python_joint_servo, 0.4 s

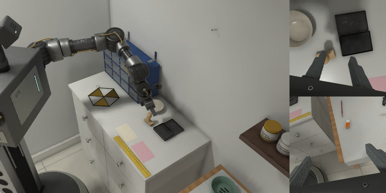R joints 10 83 -8 98 -54 24 -115, 492 -497 201, 49 57 -66, 68 -72 -12, 110. L joints 96 30 -111 86 -69 -14 -11, 645 288 126, 33 14 -93, 38 -92 0, 46. Torso joints 752. Camera 756 -822 1191, -11 75 -65, 99 16 2
right.servo_j([0.174, 1.450, -0.147, 1.707, -0.935, 0.418, -2.002])
right.gripper.move(0.110)
left.servo_j([1.676, 0.519, -1.929, 1.505, -1.204, -0.248, -0.200])
left.gripper.move(0.046)
torso.move(0.752)

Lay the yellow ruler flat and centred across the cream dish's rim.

right.servo_j([0.172, 1.449, -0.148, 1.707, -0.934, 0.418, -2.003])
left.servo_j([1.684, 0.458, -1.929, 1.527, -1.143, -0.176, -0.417])
